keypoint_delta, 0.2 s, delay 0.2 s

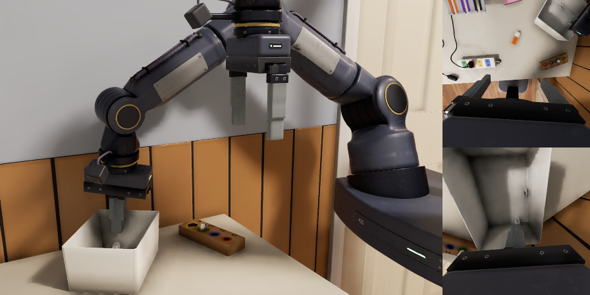R -194 316 725, -10 99 13, -99 -11 6, 0. L 48 100 585, 0 100 0, -36 0 93, 110. Camera 374, 0 23 97, 100 0 0

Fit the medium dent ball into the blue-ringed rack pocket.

R482523501545500497500504495 L500500500
